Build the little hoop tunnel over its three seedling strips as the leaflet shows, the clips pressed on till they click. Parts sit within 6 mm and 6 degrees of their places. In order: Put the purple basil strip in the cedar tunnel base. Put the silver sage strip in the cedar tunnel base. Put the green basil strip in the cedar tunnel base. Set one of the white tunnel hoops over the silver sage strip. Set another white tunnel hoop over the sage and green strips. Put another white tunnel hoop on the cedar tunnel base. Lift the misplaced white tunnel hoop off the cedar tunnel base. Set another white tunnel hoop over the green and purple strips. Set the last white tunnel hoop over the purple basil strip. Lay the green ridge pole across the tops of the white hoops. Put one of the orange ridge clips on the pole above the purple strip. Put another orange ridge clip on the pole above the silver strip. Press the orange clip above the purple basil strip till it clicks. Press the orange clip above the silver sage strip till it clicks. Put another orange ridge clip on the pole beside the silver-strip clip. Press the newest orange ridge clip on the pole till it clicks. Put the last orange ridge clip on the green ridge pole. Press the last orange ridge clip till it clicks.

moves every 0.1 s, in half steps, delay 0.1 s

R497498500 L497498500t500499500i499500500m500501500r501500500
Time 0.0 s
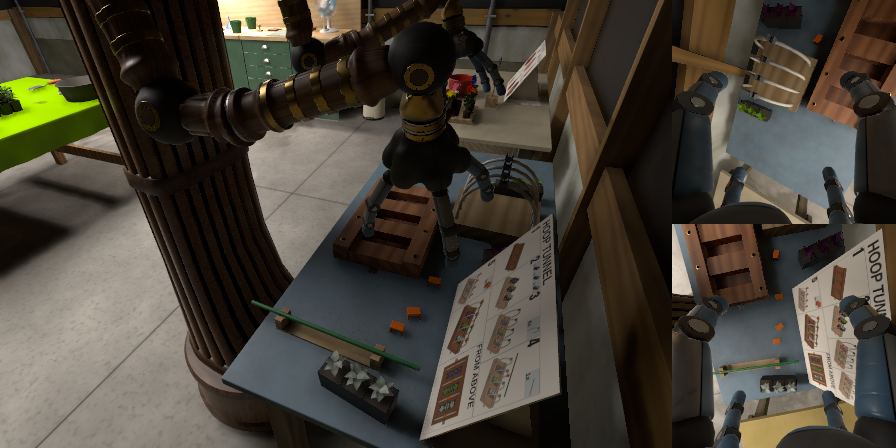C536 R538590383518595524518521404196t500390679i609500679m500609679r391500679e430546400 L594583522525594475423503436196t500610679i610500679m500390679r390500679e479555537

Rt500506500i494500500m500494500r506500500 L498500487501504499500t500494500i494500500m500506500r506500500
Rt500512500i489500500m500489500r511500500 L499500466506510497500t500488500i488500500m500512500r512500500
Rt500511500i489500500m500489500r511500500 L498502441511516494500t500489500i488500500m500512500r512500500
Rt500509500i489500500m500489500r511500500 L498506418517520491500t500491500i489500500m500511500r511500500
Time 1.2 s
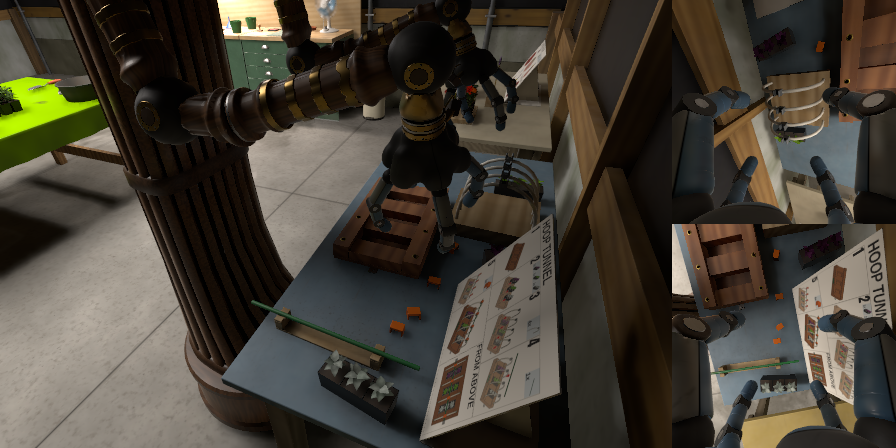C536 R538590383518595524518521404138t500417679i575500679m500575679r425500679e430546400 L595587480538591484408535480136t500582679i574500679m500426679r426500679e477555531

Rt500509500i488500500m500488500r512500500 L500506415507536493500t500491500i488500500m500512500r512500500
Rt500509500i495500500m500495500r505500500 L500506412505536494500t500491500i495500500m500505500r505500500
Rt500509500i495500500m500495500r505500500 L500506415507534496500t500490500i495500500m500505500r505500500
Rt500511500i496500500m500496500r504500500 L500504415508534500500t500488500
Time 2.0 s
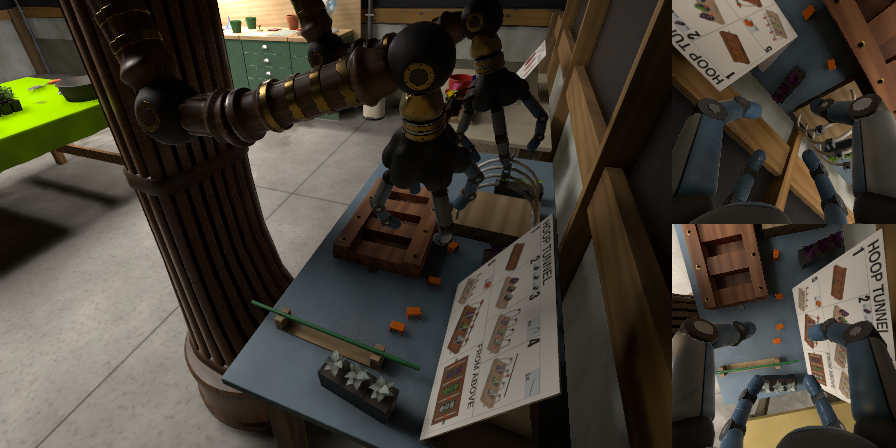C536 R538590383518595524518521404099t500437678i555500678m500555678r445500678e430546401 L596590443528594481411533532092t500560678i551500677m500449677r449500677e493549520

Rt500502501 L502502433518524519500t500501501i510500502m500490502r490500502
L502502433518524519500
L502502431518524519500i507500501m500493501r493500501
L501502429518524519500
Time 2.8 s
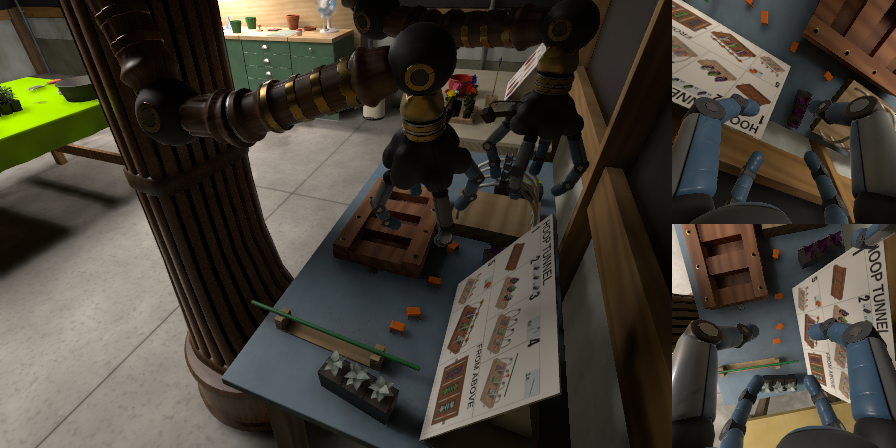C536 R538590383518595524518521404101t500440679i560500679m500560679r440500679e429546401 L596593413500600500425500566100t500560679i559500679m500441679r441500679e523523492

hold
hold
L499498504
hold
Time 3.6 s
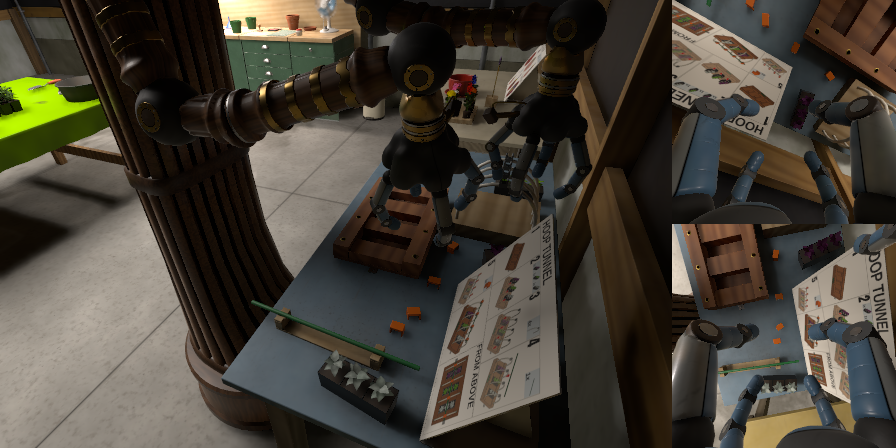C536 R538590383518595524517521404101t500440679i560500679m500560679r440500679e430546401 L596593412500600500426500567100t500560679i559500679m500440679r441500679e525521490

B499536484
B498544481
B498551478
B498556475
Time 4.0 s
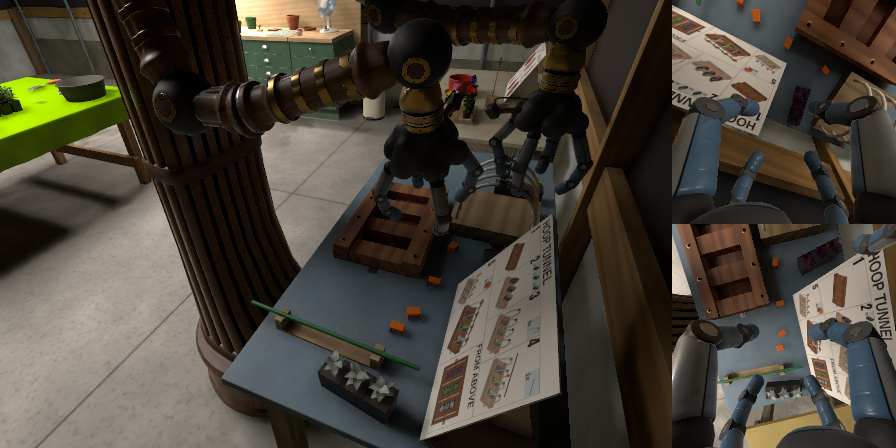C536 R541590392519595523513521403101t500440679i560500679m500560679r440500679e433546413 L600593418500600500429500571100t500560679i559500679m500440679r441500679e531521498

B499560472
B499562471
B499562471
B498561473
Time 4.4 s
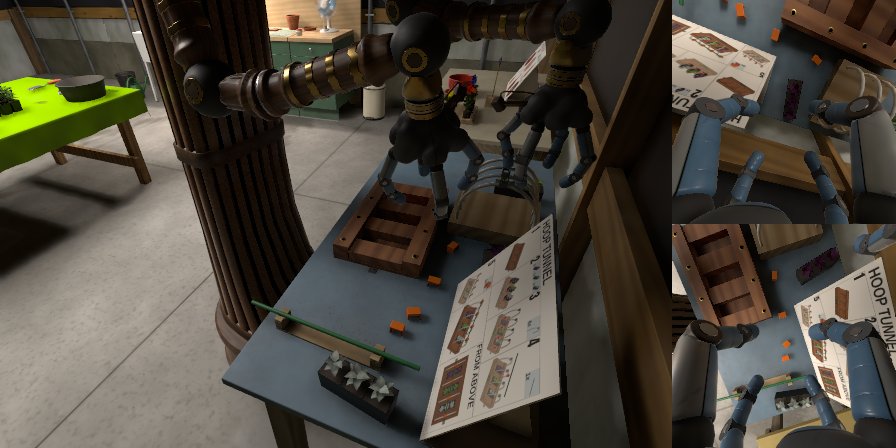C536 R545590404521595522504521402101t500440679i560500679m500560679r440500679e439546434 L606593425500600500435500576100t500560679i559500679m500440679r441500679e544521509

B498558475
B498553476
B498546479
B499538483
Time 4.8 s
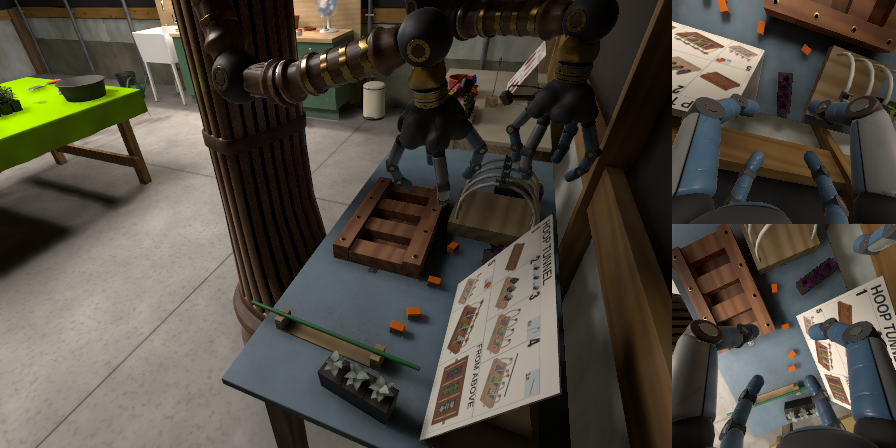C536 R550590415522595520497521402101t500440679i560500679m500560679r440500679e446546453 L613593431500600500441500581100t500560679i559500679m500440679r441500679e557521520

B499528487
B499519491
hold
hold
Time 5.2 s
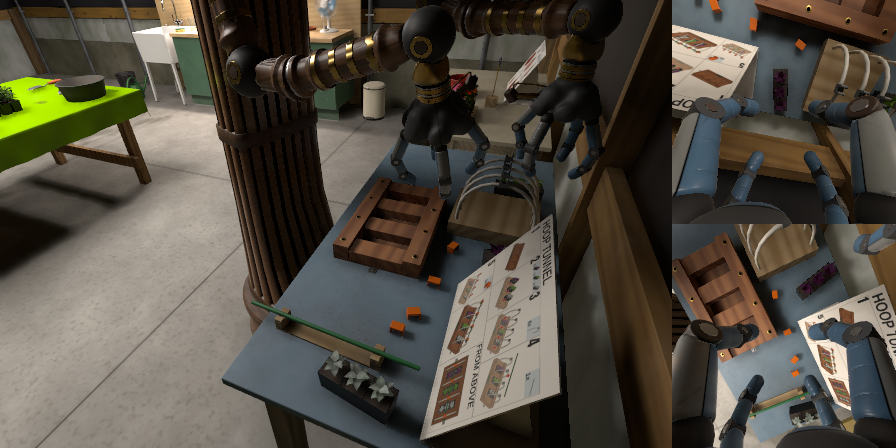C536 R553590420523595519493521402101t500440679i560500679m500560679r440500679e451546463 L616593434500600500444500583100t500560679i559500679m500440679r441500679e565521526

hold
hold
hold
hold
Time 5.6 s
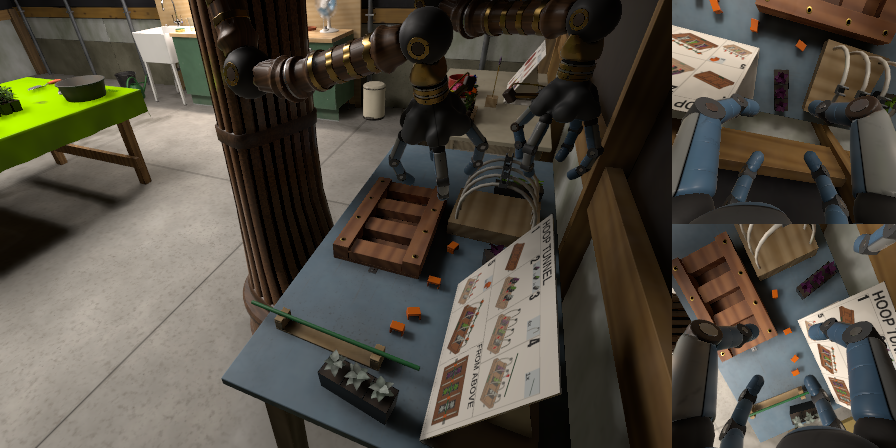C536 R552590419523595519493521403101t500440679i560500679m500560679r440500679e451546464 L615593433500600500444500583100t500560679i559500679m500440679r441500679e565521526

hold
R500502503 L499502504
R499510501e505508494 L497510503e503502491
R496522502e504522493 L496522502e505516491
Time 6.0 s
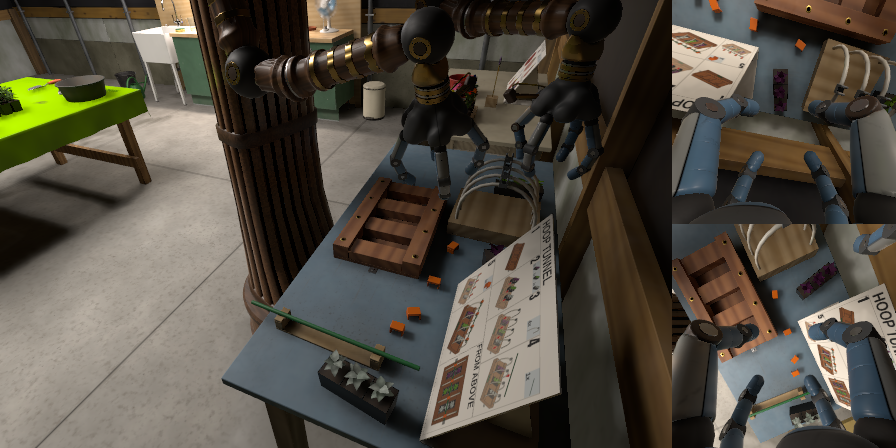C536 R552590419523595519493521402101t500440679i560500679m500560679r440500679e451546464 L616594434500600500444500583100t500560679i559500679m500440679r441500679e565521526

R496532502e504534493 L497532503e505528491
R499540501e505538494 L500538503e504530490
R500550503e504538496 L499548501e504532490
R500552503e504538496 L499550501e504532490
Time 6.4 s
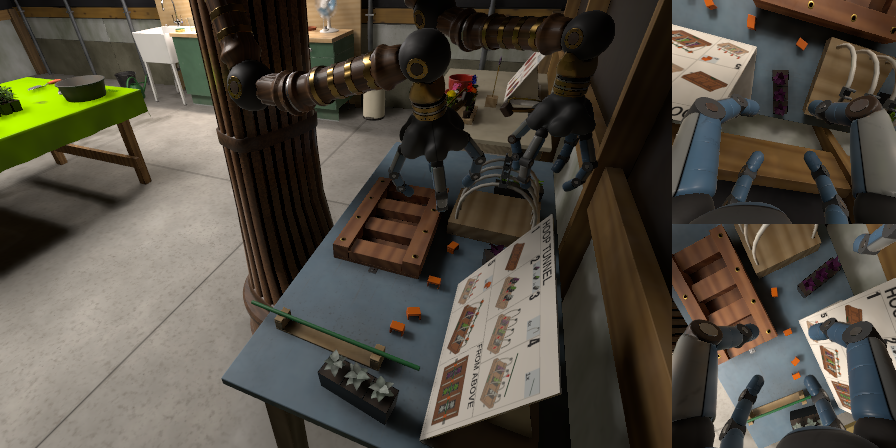C536 R552599419523595519493521402101t500440679i560500679m500560679r440500679e451553464 L615602434500600500444500583100t500560679i559500679m500440679r441500679e565528526

R499544501e505538494 L499544504e503532491
R497538503e505538494 L499538504e504532493
R497538503e504538493 L497538503e504532493
R499540504e504538493 L497540503e503532491
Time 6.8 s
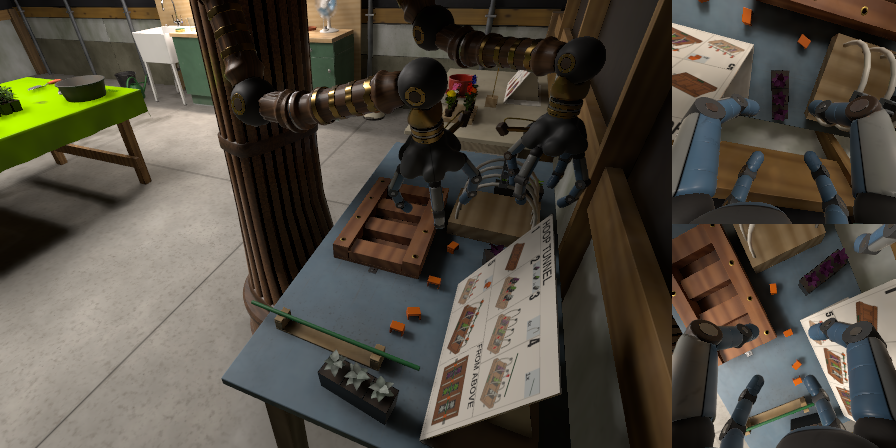C536 R552609419523595519493521402101t500440679i560500679m500560679r440500679e451562464 L615612434500600500444500583100t500560679i559500679m500440679r441500679e565537526

R500536503e507536493 L500538503e503532491
R499538501e505536494 L500538503e505532491
R499540501e504538493 L497540503e505532491
R499538501e504538493 L497538503e504532493
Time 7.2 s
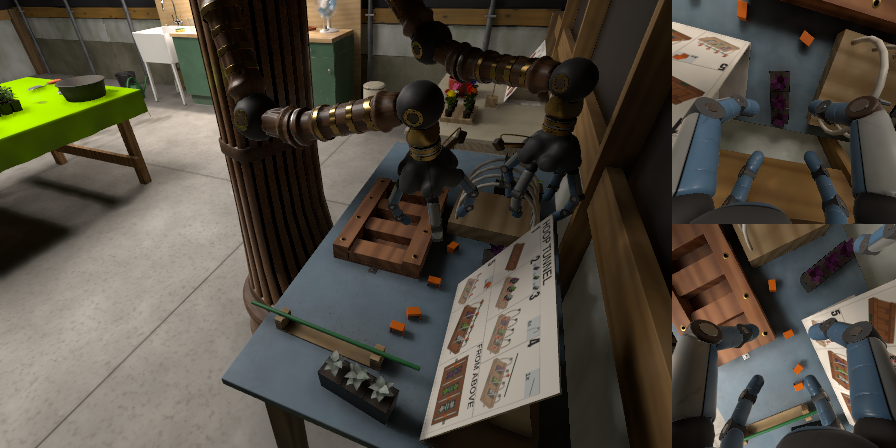C536 R552618419523595519493521402101t500440679i560500679m500560679r440500679e451571464 L615621434500600500444500583100t500560679i559500679m500440679r441500679e565546526

R499538501e505538494 L500538503e504532493
R499538501e505538494 L500538503e503532491
R500542503e505538494 L497540503e503532491
R500540503e504536493 L497538503e504532493
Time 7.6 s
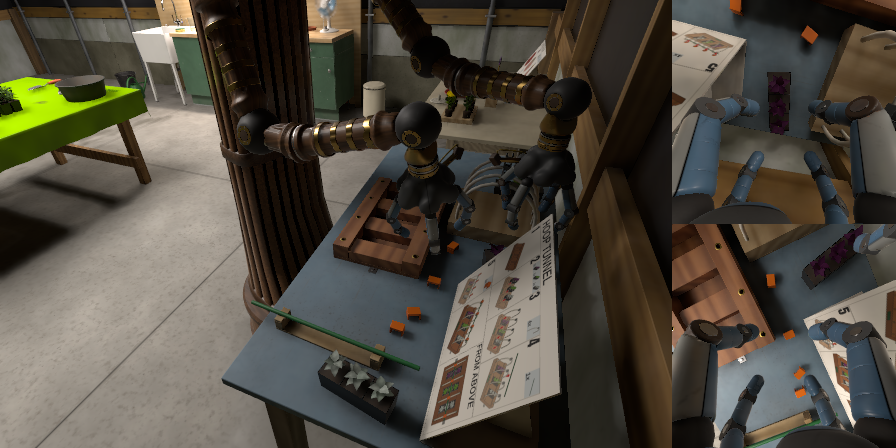C536 R552627419523595519493521402101t500440679i560500679m500560679r440500679e451581464 L615630434500600500444500583100t500560679i559500679m500440679r441500679e565555526

R497538503e504536493 L500538503e504532493
R499538501e505538494 L500538503e504532493
R499540501e505538494 L497538503e504532493
R499536501e504538493 L497536503e504532493
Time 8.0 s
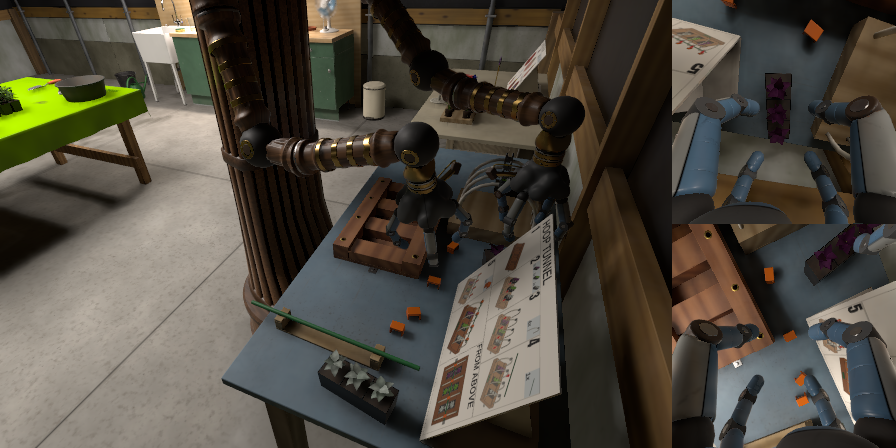C536 R552636419523595519493521402101t500440679i560500679m500560679r440500679e451589464 L615639434500600500444500583100t500560679i559500679m500440679r441500679e565564526

R499530501e505536491 L499530501e504532493
R500520503e505530491 L500522503e504526493
R500510503 L500510503
hold
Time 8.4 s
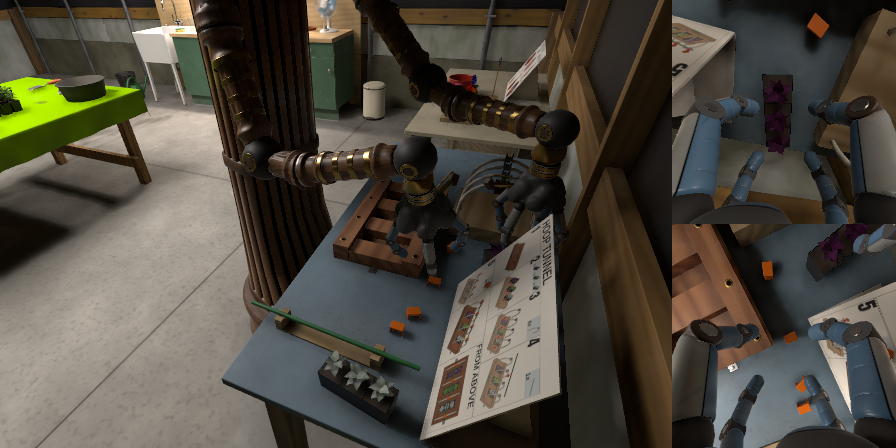C536 R552642419523595519493521402101t500440679i560500679m500560679r440500679e451598463 L615645434500600500444500583100t500560679i559500679m500440679r441500679e565573526

hold
R497500503
hold
hold
L496498496
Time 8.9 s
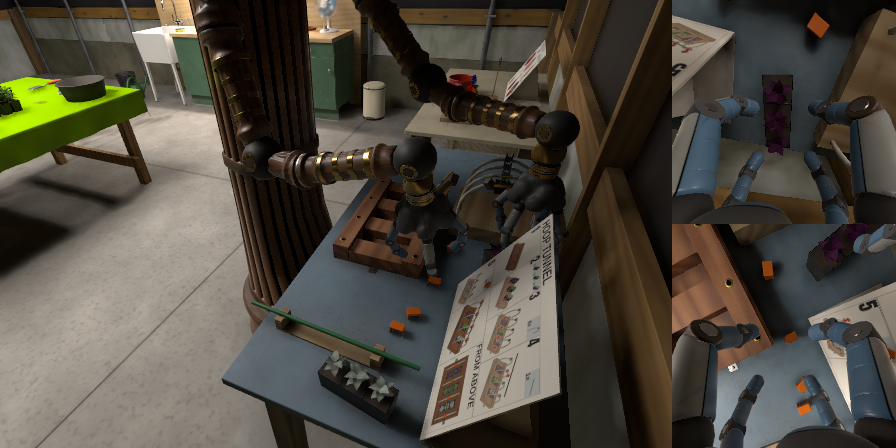C536 R552642420523595519493521402101t500440679i560500679m500560679r440500679e451598463 L615645434500600500444500583100t500560679i559500679m500440679r441500679e565573526

L488498486
L488498486500502500500
hold
hold
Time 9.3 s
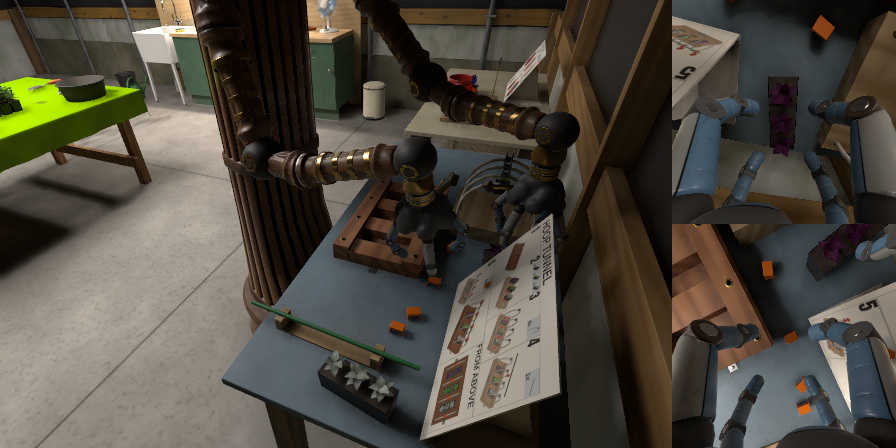C536 R552642419523595519493521402101t500440679i560500679m500560679r440500679e451598463 L614645431500600500445500583100t500560679i559500679m500440679r441500679e565571524

hold
hold
hold
L497498503
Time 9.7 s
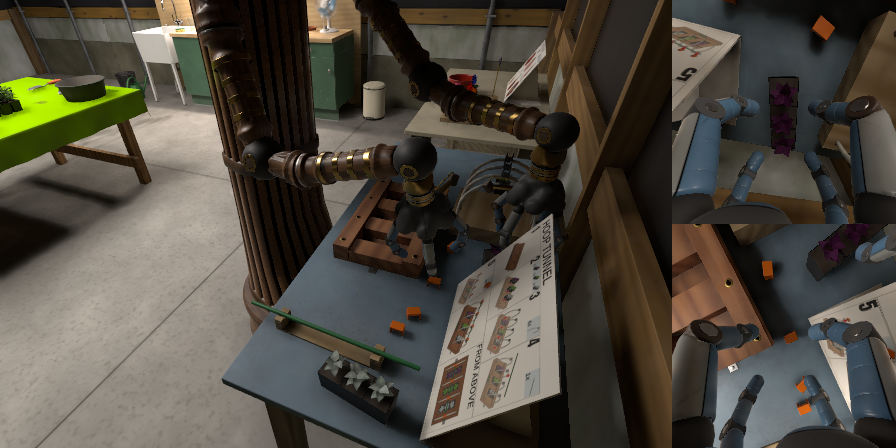C536 R552642419523595519493521402101t500440679i560500679m500560679r440500679e451598463 L614645431500600500445500584100t500560679i559500679m500440679r441500679e565571524

L496498504
hold
hold
L499502501
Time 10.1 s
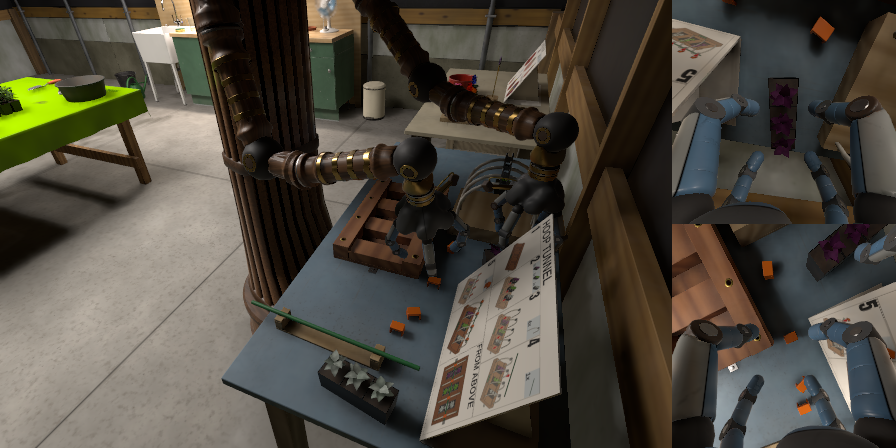C536 R552642419523595519493521402101t500440679i560500679m500560679r440500679e451598463 L614645431500600500445500584100t500560679i559500679m500440679r441500679e564572524

L499520501
L499542501t500497500i497500500m500503500r503500500
L500556503t500491500i492500500m500508500r508500500
L501556501499502499500t500488500i488500500m500512500r512500500
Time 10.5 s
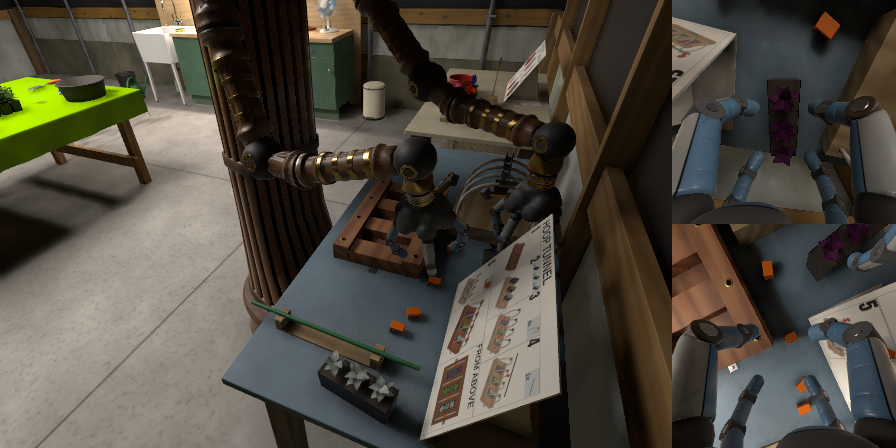C536 R552642419523595519493521402101t500440679i560500679m500560679r440500679e451598463 L614652431500600500445499584097t500558679i558500679m500442679r442500679e564571523

L501542501t500488500i488500500m500512500r512500500
L499526501t500489500i488500500m500512500r512500500
L497512503t500497499i496500499m500504499r504500499
Lt500492497i489502496m499510496r510499496
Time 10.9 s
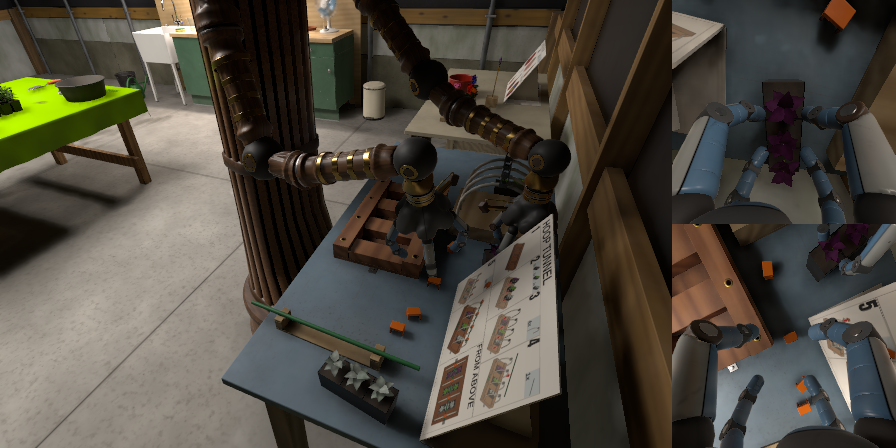C536 R552642419523595519493521402101t500440679i560500679m500560679r440500679e451598463 L614660431500600500446500584074t500546680i547499680m501453679r453501679e564569521

Lt500487495i482503493m498518493r517498493
L497502503t500487495i481503493m498519493r518498493
hold
Lm497517494r516497494
Li482504494
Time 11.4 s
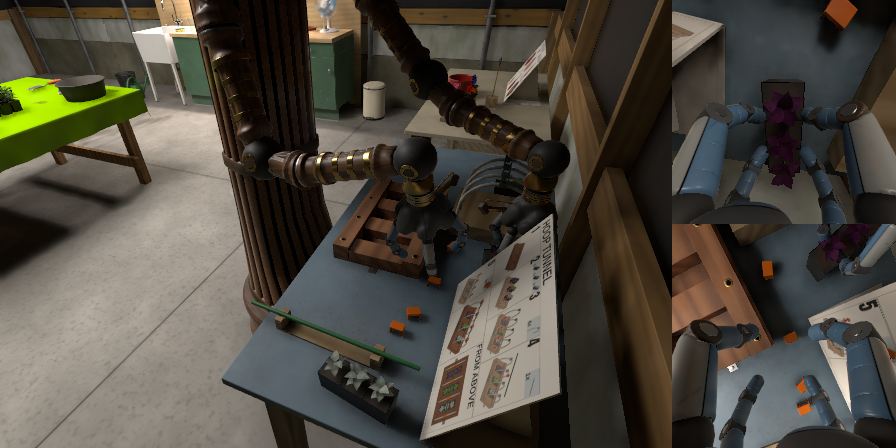C536 R552642419523595519493521402101t500440679i560500679m500560679r440500679e451598463 L614661431500600500446500584071t500545678i546498678m501455678r455502677e564569521

Li482505494r516496495
R497498500 L497498503
R491498489497494500500 L497484503
R484498476493486499500 L493466504
R475496465487480496500 L482442508500502500500i482507493m496517494r516495494
R471494461480476495500 L462426514500504500500
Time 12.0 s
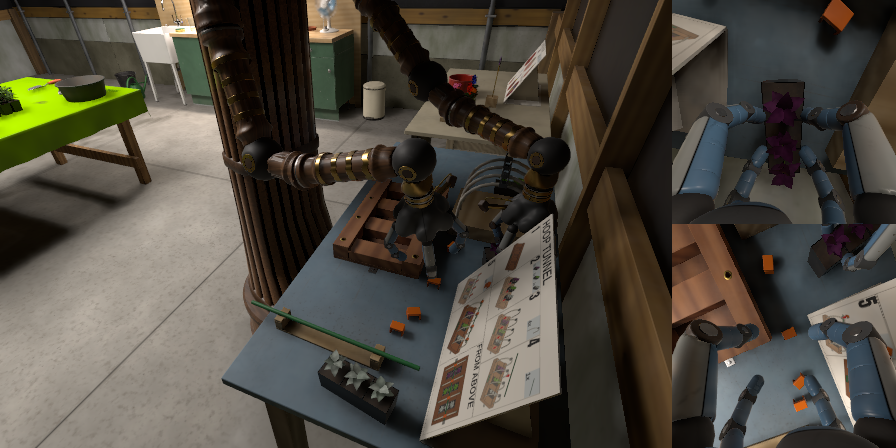C536 R550642416522596518498519402101t500440679i560500679m500560679r440500679e451598463 L614658431500600500446500584071t500545678i546498678m501455678r455502678e564571522

R469494460476474496500 L437430523500504500500
R472494463476476496500 L419446531500504500500
R473496464473476497500 L409466532501504501500
R475496465473476497500 L403478533501504501500
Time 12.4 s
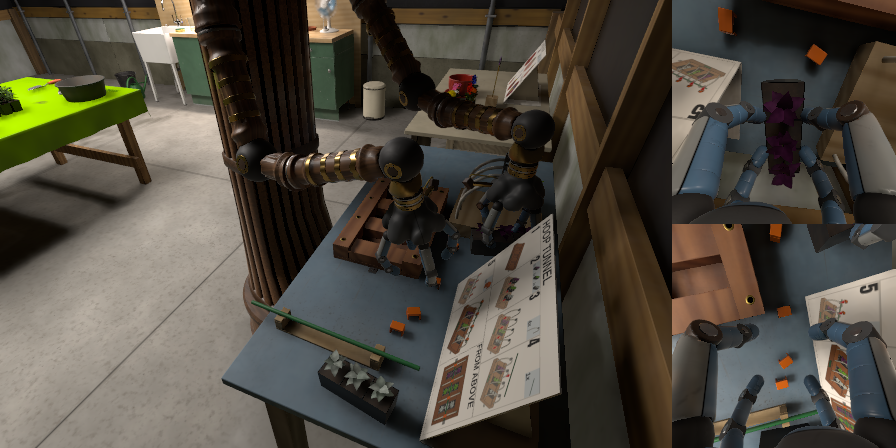C536 R544641407523597507517503402101t500440679i560500679m500560679r440500679e446599463 L601644435501600499448501586071t500545678i546498678m502455678r455501678e557582531

R475498468472478498500 L399486534501506501500i482508493m495517494r516494494
R476496467472478498500 L399492537
R476498470473478499500 L404492544503506503500
R476496470472478501500 L410492552503506503500
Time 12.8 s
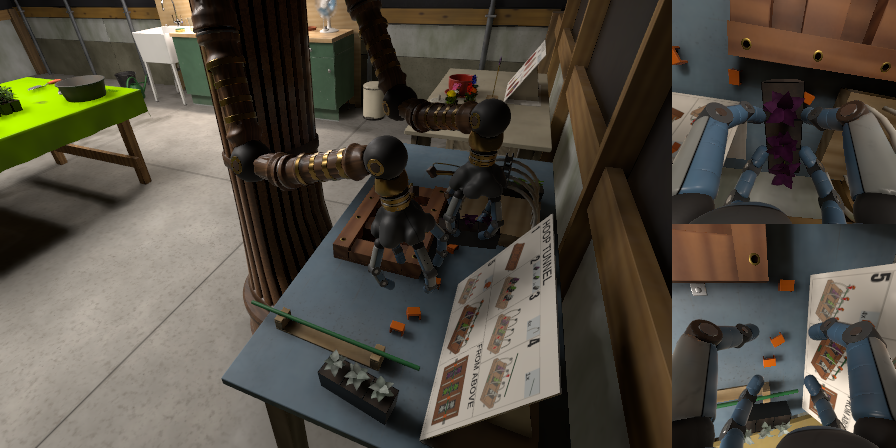C536 R539641399526596491535482408101t500440679i560500679m500560679r440500679e442602468 L580641442501600498451502587071t500545678i546499678m501455678r455501678e547592540

R476498470472476501500 L417492565501506501500i482509493r516493494
R478498471475478504500 L429492570
R485496481483484503500 L454494555503504500500
R491496489490492502500 L480496533
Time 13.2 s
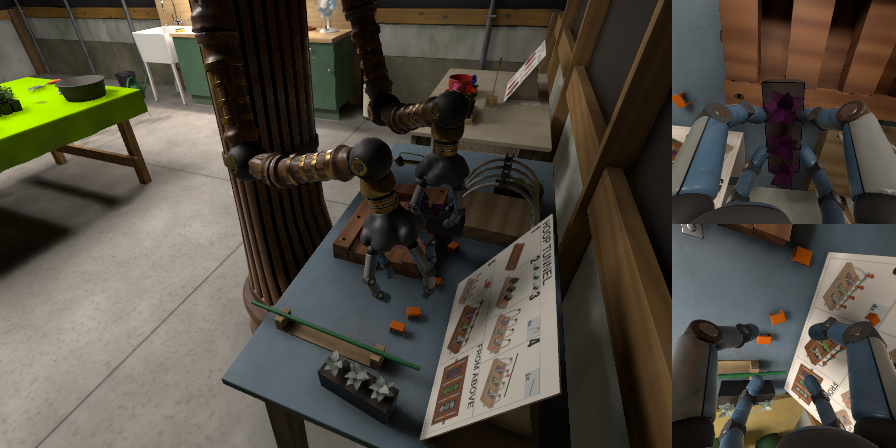C536 R534641391527594477550466421101t500440679i560500679m500560679r440500679e438604472 L562639455500600498455502589071t500545678i546499678m502455678r455501678e536600552

R496500493493496502500 L494498521i482510493m493517494
R497500494494496500500 L494498521
R496498496494494500500 L491496522e502506513
R493496496496494502500 L491494522500502500500e517502516
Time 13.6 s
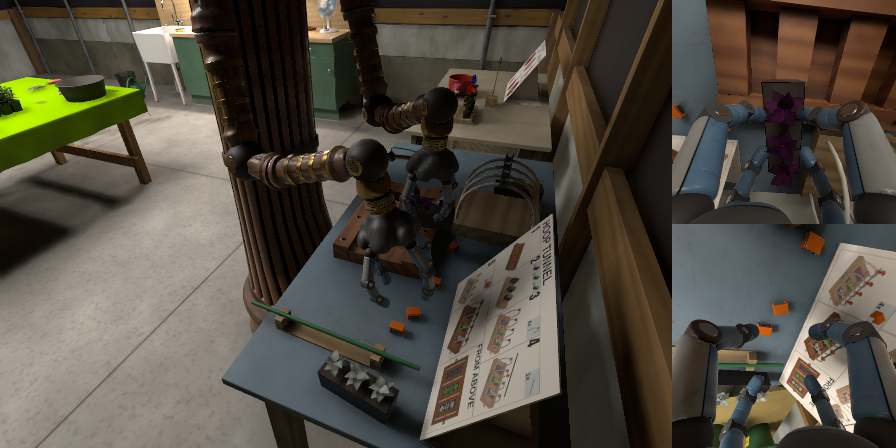C536 R532640388528592473555462426101t500440679i560500679m500560679r440500679e437604474 L559639461500600500456500590071t500545678i546499678m502455678r455501678e533603558

R493498496496496502500 L491496522e529500522
R494498495494496500500 L491496522e535498524
R496498496493494502500 L491496522i482511493r516492494e536498523
R494496495494494503500 L492496523500502503500e536496523
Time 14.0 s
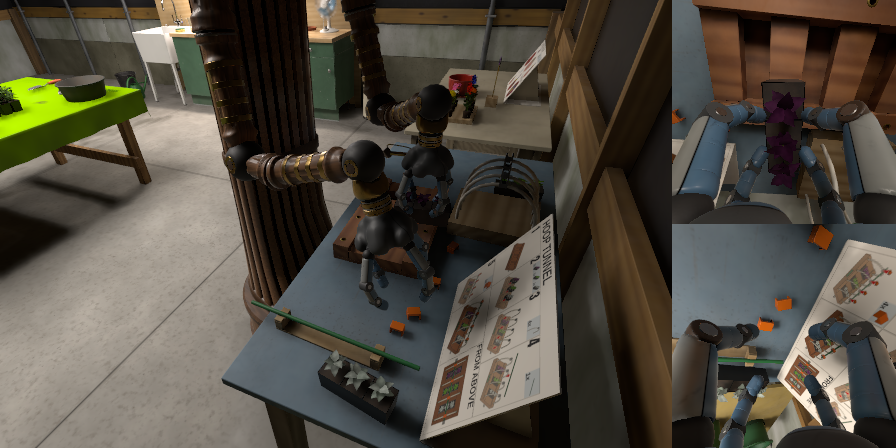C536 R531640387528592471558460429101t500440679i560500679m500560679r440500679e437605474 L557638465501600499457501590071t500545678i546499678m502455678r455501678e537603562

R493498493494494503500 L492496529e538496527
R491498492494492503500 L495496534e536496531
R491498492494490503500 L495496537501502501500i482512493m492517494e533496532
R491496489494492503500 L494496536e532494530
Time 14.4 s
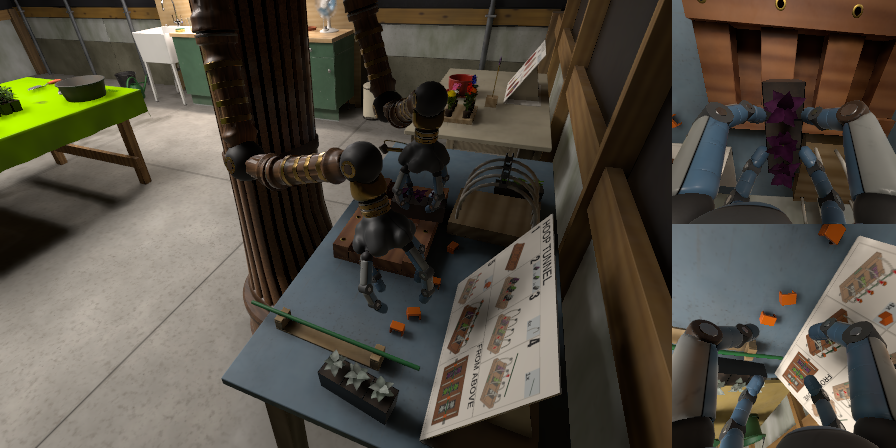C536 R530640385528591469563459434101t500440679i560500679m500560679r440500679e436605475 L556638470500600499457501590071t500545678i546499678m502455678r455501678e544603569

R491496489494492503500 L495496534501502501500e529494530
R491496489494492503500 L495496534e526494530
R490498485496488504500 L497496541501502501500e527496536
R485498481496486507500 L499494551m491516494r516491494e527496544
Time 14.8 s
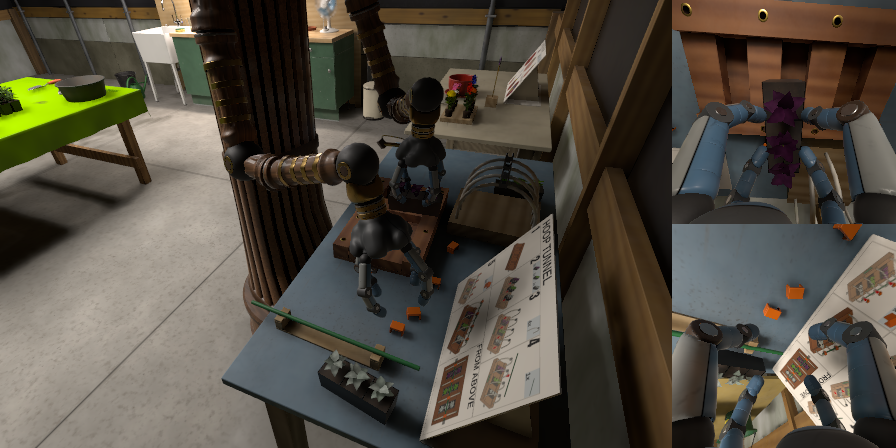C536 R528640382528590467568458440101t500440679i560500679m500560679r440500679e436605474 L555637478500600499459501591071t500546678i546500678m502455678r455501678e548602576

R484496479497484509500 L500494558501502501500e527494550
R484496479497484509500 L502494559500504500500e531490554
R482496475500482511500 L501496566e544482561
R482496472502480513500 L502498574503504500500e560470570
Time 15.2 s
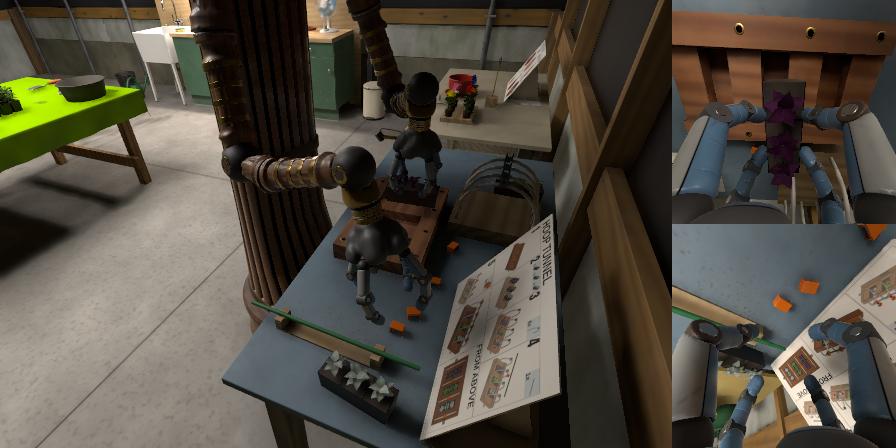C536 R525640377526591468577461450101t500440679i560500679m500560679r440500679e435604470 L555637489500600498461502592071t500546678i546500678m502455678r455501678e553602588

R482494469503478514500e495478444 L501502578e573458577
R481496468505476515500 L501512583503504503500e578448584
R476496464506474517500 L502520582t501487495m490516494e555454585
R475496463509472517500 L502530559
